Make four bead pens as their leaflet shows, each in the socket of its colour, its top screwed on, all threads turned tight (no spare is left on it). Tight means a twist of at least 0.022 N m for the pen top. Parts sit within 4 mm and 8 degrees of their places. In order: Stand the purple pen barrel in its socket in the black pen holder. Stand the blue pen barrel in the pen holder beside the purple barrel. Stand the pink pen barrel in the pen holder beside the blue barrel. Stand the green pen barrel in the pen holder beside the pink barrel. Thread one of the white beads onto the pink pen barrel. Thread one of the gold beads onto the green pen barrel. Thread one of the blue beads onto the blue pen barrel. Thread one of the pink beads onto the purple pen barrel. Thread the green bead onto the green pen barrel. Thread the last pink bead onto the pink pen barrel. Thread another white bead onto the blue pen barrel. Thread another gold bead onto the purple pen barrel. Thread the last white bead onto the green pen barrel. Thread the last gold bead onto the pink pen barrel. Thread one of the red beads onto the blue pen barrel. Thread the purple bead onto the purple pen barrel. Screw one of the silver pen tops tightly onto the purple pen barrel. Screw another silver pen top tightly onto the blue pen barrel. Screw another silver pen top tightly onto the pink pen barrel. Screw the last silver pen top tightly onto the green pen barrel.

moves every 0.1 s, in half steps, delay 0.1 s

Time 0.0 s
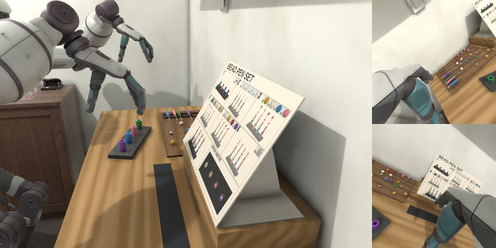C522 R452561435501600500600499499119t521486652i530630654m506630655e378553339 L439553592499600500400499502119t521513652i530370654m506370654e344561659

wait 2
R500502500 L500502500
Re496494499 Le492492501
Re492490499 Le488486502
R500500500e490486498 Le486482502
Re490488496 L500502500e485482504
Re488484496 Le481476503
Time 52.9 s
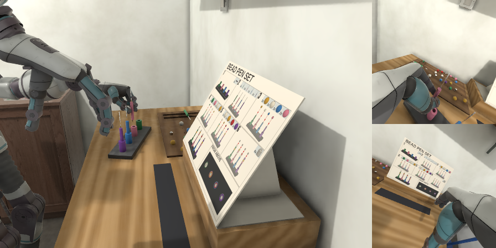C522 R446549373501600500600499499119t521486652i530630654m506630655e341475289 L446591514557559443430499429000t522457653i524429655m509445580e284575545

L504520488
L500518498
L500516500
L500516500
L500516500
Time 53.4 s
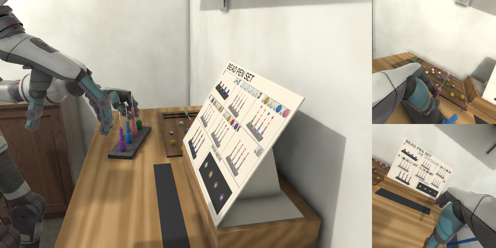C522 R446549373501600500600499499119t521486652i530630654m506630655e341475289 L447596512557558442429499430000t522457653i524429655m509445580e284576544

L500514500
L500508500
hold
hold
L500510500
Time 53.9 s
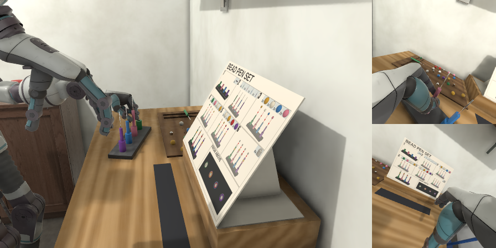C522 R446549373501600500600499499119t521486652i530630654m506630655e341475289 L447598512557558442429499430000t522457653i524429655m509445580e283576544

L500520500
L500526500
L500524500
L500514500e500500502
Le499500504
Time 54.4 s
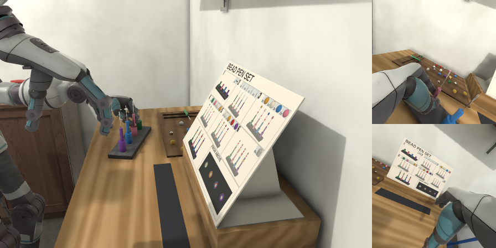C522 R446549373501600500600499499119t521486652i530630654m506630655e341475289 L447603512557558442429499430000t523457653i524429655m509445580e283576543

hold
Lt499496499m500500501
hold
L500502500502500500500t500499500i500501500m500499500
Lt501500500i500499500m500500499
L500502500500500500500t500501500
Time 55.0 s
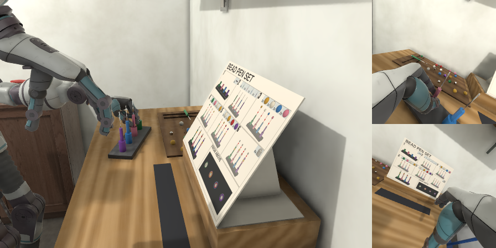C522 R446549373501600500600499499119t521486652i530630654m506630655e341475289 L447603512557559442429500430001t523458653i524428655m509445581e283576543

L502500500498498502500i500499500
Lt500501500i500499500
L500498500500500498500t500503500i500497500
Lt500507500i499492500m500500502
Lt499508500i499491500
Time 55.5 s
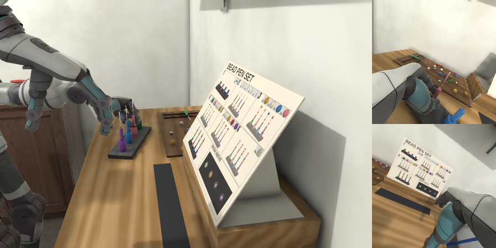C522 R446549373501600500600499499119t521486652i530630654m506630655e341475289 L447603512557558442429499429005t523461653i524426655m509445580e283576542

Lt499505500i499493500m500501508
Lt499501500i499497500m500500506
L498498502m500500504
L486480514m500500503
L473460528502502502500m500500503
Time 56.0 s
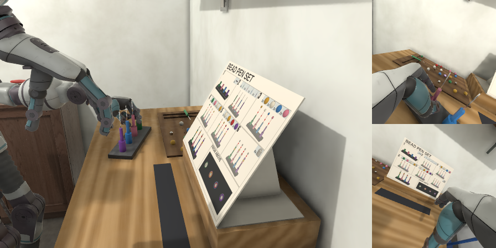C522 R446549373501600500600499499119t521486652i530630654m506630655e341475289 L446603512557558442429499429015t522466653i523418655m509446588e282575543

L462438534505504507500m500500503
L458424532512506512500m500500503e485464581
L459412526521512520500e511462603
L472410524530516527500m500500502e551464624
L505436533539520533500
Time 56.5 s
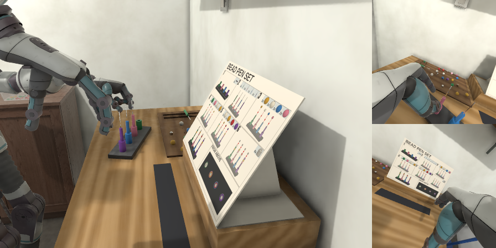C522 R446549373501600500600499499119t521486652i530630654m506630655e341475289 L436585520547570446425499434014t522466653i523418655m509446592e282567565

L543464548543522533500
L569500558541520531500
L585518561538518529500
L588524559539516525500
L588522559539516523500
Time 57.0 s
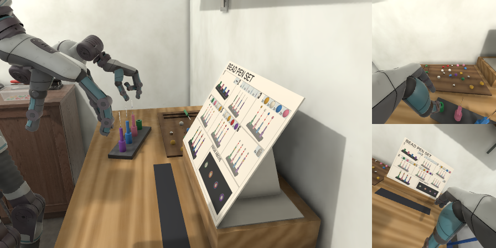C522 R446549373500600500600500499119t521486652i530630654m506630655e341475289 L448583534517594470415499447014t522466653i523418655m509446593e320560589

L586526557537516520500
L586526557537516520500
L586530555539516519500
L586528555540516517500e601476504
L584530554538516514500e592478497
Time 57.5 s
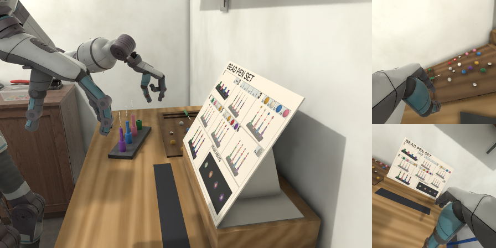C522 R446549373501600500600499499119t521486652i530630654m506630655e341475289 L470591551497600504408499461014t522466653i523418655m509446593e350554593

L584530554540516513500e585480490
L583532552541516511500
L583534552541516511500
L581538552539516510500
L575538549537516508500
